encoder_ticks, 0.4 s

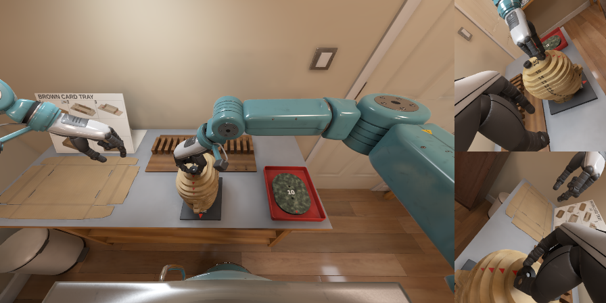R joints 90 13 -92 101 78 -52 12, 387 104 238, 0 0 -100, 18 98 0, 8, tips 17 31 123, 18 63 124, 7 45 63. L joints 75 81 -64 110 115 -69 -45, 398 324 293, 0 0 -100, -34 94 0, 21, tips 15 -22 124, 15 -72 126, 6 -44 74. Torso joints 369. Base. Head 0 49. Camera 126 0 622, 66 0 -75, 0 -100 0
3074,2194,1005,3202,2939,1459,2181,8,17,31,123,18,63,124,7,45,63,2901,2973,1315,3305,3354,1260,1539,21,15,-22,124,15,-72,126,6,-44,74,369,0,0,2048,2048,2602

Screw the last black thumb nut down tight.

3075,2197,1005,3202,2936,1459,2186,0,19,31,123,18,64,125,7,44,63,2902,2970,1315,3306,3351,1259,1543,21,16,-22,124,15,-72,126,6,-44,75,369,0,0,2048,2048,2602
